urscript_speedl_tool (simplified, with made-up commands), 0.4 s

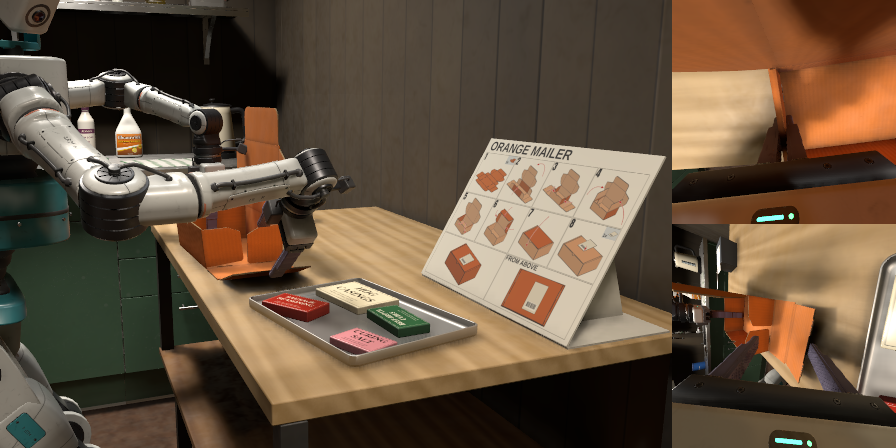R -120 276 1212, -33 61 72, 26 79 -55, 93. L -299 321 1574, 1 100 1, 43 0 -91, 9. Base. Camera 1169, 0 19 98, 100 0 0

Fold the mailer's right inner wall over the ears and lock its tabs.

right: speedl(in_tool([-0.001, -0.116, 0.100, 0.56, -0.01, 0.00]), a=5)
right: rq_move(89)
left: speedl(in_tool([0.000, 0.000, 0.000, 0.00, 0.00, 0.00]), a=5)
left: rq_move(255)
set_base([0.000, 0.000, 0.000])
